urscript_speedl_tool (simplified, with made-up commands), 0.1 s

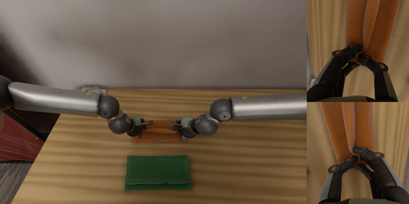R 136 619 353, -21 88 42, 5 -42 91, 0, tips 0 -8 144, 23 -2 144, 0 10 148, -23 -8 142. L -69 617 362, 22 87 43, 5 43 -90, 2, tips 0 9 144, 23 1 145, 0 -11 148, -23 3 143. Base. Head 0 49. Camera 1444, 0 75 66, 100 0 0

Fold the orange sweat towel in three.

right: speedl(in_tool([0.005, -0.031, -0.022, 0.00, 0.00, 0.00]), a=5)
right: rq_move(252)
right: set_thumb([0.000, -0.175, 0.050])
right: set_index([0.000, 0.151, 0.021])
right: set_middle([0.000, 0.160, 0.025])
right: set_ring([0.000, 0.131, 0.021])
left: speedl(in_tool([0.004, 0.031, -0.025, -0.04, 0.01, -0.02]), a=5)
left: rq_move(249)
left: set_thumb([0.000, 0.175, 0.050])
left: set_index([0.000, -0.161, 0.025])
left: set_middle([0.000, -0.155, 0.025])
left: set_ring([0.000, -0.146, 0.020])
set_base([0.000, 0.000, 0.00])
set_head([0.00, 0.00])
